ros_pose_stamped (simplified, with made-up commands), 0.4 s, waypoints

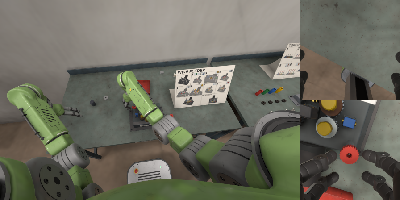R 515 50 128, 0 0 -100, -28 96 0, 36, tips 18 -26 146, 18 26 147, -18 26 147, -18 -25 146. L 418 424 203, 0 0 -100, 49 -87 0, 126, tips 18 74 147, 18 -74 147, -18 -74 147, -18 74 147. Base. Head -8 58. Camera 102 -8 830, 52 -8 -85, -14 -99 0
right_pose: {position: {x: 0.5149, y: 0.0505, z: 0.1280}, orientation: {x: -0.141, y: 0.990, z: 0.001, w: 0.001}}
right_gripper: {position: 0.0360}
right_thumb: {thumb_x: 0.0184, thumb_y: -0.0258, thumb_z: 0.1462}
right_index: {index_x: 0.0184, index_y: 0.0261, index_z: 0.1469}
right_middle: {middle_x: -0.0184, middle_y: 0.0255, middle_z: 0.1465}
right_ring: {ring_x: -0.0184, ring_y: -0.0254, ring_z: 0.1465}
left_pose: {position: {x: 0.4185, y: 0.4238, z: 0.2025}, orientation: {x: 0.968, y: 0.252, z: 0.000, w: 0.000}}
left_gripper: {position: 0.1261}
left_thumb: {thumb_x: 0.0184, thumb_y: 0.0740, thumb_z: 0.1466}
left_index: {index_x: 0.0184, index_y: -0.0741, index_z: 0.1465}
left_middle: {middle_x: -0.0184, middle_y: -0.0741, middle_z: 0.1465}
left_ring: {ring_x: -0.0184, ring_y: 0.0741, ring_z: 0.1465}
base: {forward: 0.0000, left: 0.0000, turn_left: 0.000}
head: {pan: -0.141, tilt: 1.012}

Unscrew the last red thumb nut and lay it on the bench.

right_pose: {position: {x: 0.5142, y: 0.0395, z: 0.1282}, orientation: {x: 0.158, y: 0.987, z: -0.001, w: 0.001}}
right_thumb: {thumb_x: 0.0184, thumb_y: -0.0264, thumb_z: 0.1463}
right_index: {index_x: 0.0184, index_y: 0.0260, index_z: 0.1470}
right_middle: {middle_x: -0.0184, middle_y: 0.0256, middle_z: 0.1465}
right_ring: {ring_x: -0.0184, ring_y: -0.0251, ring_z: 0.1465}
left_pose: {position: {x: 0.4183, y: 0.4238, z: 0.2026}, orientation: {x: 0.968, y: 0.251, z: 0.000, w: -0.001}}
base: {forward: -0.0002, left: -0.0002, turn_left: 0.000}
head: {pan: -0.143, tilt: 1.009}
